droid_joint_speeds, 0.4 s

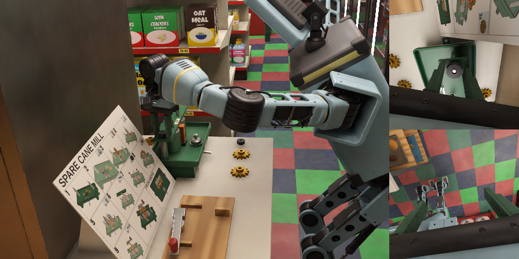R joints 42 130 26 121 -35 97 -140, 293 -318 299, 0 0 -100, 0 -100 0, 110. L joints 136 40 -91 73 -81 103 -75, 598 302 155, -1 0 -100, 94 -33 -1, 35. Torso joints 367. Base. Camera 247 1469 741, 19 -88 -44, -98 -18 -7

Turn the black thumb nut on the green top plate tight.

[0.00, 0.00, 0.00, 0.00, 0.00, 0.00, 0.00, 0.00, 0.00, 0.00, 0.00, 0.00, 0.00, 0.00, -0.06, 1.00, 0.000, 0.000, 0.000, 0.000]
